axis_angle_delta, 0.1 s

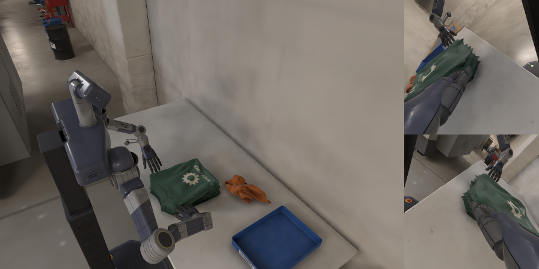R 320 -260 42, 0 13 -99, 3 99 13, 30, tips 56 103 74, 27 143 97, 4 154 102, -17 145 97, -40 123 85. L 330 258 38, -1 -14 -99, 2 99 -14, 30, tips 55 -104 74, 27 -143 97, 4 -154 102, -17 -145 97, -40 -123 85. Base. Camera -64 -1020 1231, 43 69 -59, 85 -53 -1

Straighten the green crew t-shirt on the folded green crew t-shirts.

right position: -0.1 -0.2 -0.5; rotation: -0.77 0.48 0.42 0.1; gripper: 3.0; thumb: 0.0 0.0 0.0; index: 0.0 0.0 0.0; middle: 0.0 0.0 0.0; ring: 0.0 0.0 0.0; little: 0.0 0.0 0.0
left position: 0.0 0.0 -0.5; gripper: 3.0; thumb: 0.0 0.0 0.0; index: 0.0 0.1 0.1; middle: 0.0 0.0 0.0; little: 0.0 0.0 0.0
base: 0.0 0.0 0.0
